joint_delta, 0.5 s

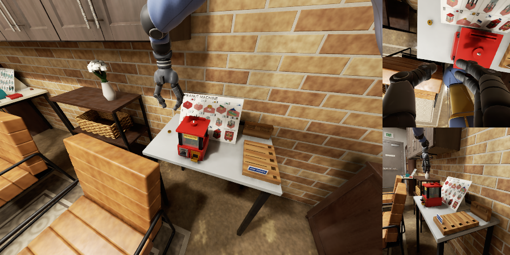R joints 143 -4 -131 94 -43 50 -72, 709 137 293, 1 -1 -100, -17 -99 1, 42, tips 0 -33 177, 15 31 178, -15 31 178. Torso joints 602. Base. Head 4 37. Camera 126 -17 587, 80 7 -60, 7 -100 -2

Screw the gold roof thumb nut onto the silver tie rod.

R500503499502500499499499t500500500i500500500m500501500 B499498602
